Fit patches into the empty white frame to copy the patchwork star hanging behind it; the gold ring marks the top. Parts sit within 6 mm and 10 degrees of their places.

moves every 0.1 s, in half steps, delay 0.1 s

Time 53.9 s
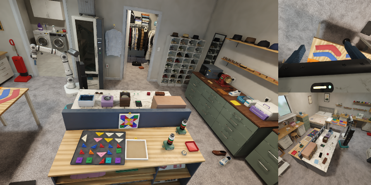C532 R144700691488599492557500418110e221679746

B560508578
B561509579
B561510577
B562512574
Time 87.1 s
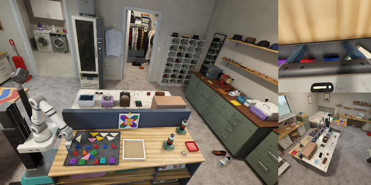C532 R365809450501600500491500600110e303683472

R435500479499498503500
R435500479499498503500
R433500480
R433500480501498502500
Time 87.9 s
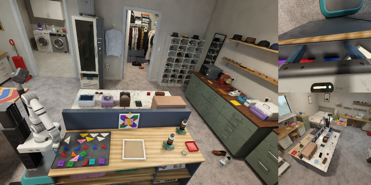C532 R340809442501600500487500599110e288680474

R437498478499496509500
R435498479497496516500
R437498478496498523500
R437498480495498527500
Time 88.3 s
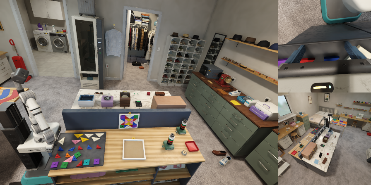C532 R327809438496600499485500599110e282679476

R446498481494498525500
R456498484495496521500
R466500489497498516500
R476500492500498511500
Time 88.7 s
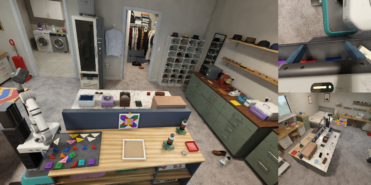C532 R317809434480598496484501599110e283679475

R492496496501498502500
R504488501502500493500
R510470503502500482500
R507456502503500478500
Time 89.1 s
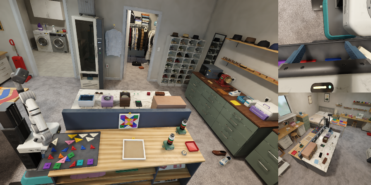C532 R314808433478597496483500599110e282679475

R502466499503500484500
R502486499502500493500
hold
hold
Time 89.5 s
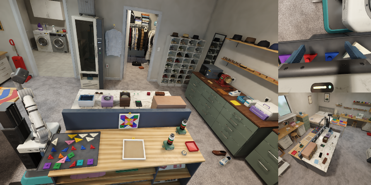C532 R315802433488599498483500599110e274679482

hold
R500486500
R504472501
R522462503497496497500
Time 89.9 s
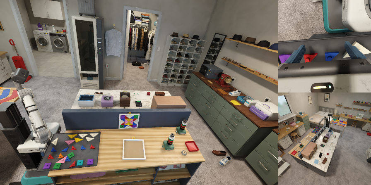C532 R315801433488599498483500599110e274679483

R547464506495490493500
R577472512495484491500
R600482517493482488500
R615492518493482486500
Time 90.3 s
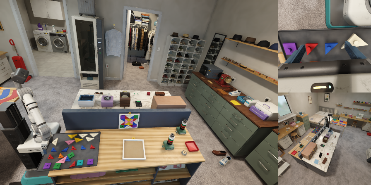C532 R323794435492600494477504597110e271679485

R615496518495484485500
R615500518496486484500
R618502519498490484500
R618500519498492482500
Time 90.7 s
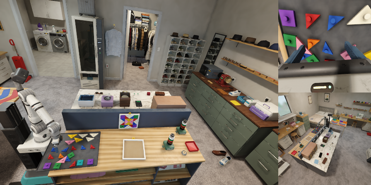C532 R346793438502599489467511594110e279679480

R617500517500494483500
R615500518500496483500
R616502520502498482500
R616500520502500482500
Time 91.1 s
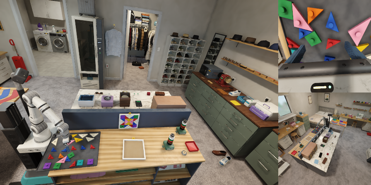C532 R370792441514598489464516592110e291680476

R617500517502500482500
R617500517502502482500
R618502519504502482500
R617500517505504483500
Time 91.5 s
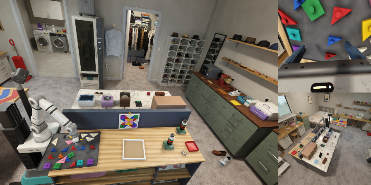C532 R393793445525596490466519592110e305684473

R617500517506504483500
R617500517506504483500
R615500518506504483500
R615500518506506483500
